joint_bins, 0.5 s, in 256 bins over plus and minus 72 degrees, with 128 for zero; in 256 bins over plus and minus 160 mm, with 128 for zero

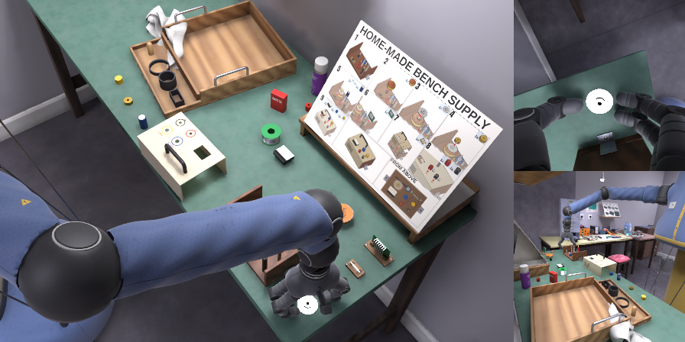R joints 96 51 -124 79 -62 9 -61, 823 -545 9, 0 0 -100, -100 0 0, 48, tips 0 -36 159, 15 34 160, -15 35 160. Torso joints 737. Base. Camera 608 -994 1159, 13 58 -80, 98 -22 0

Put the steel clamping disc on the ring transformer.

127 128 128 127 129 128 128 77 128 130 129 128 126 128 128 126 128 128 128 128 128
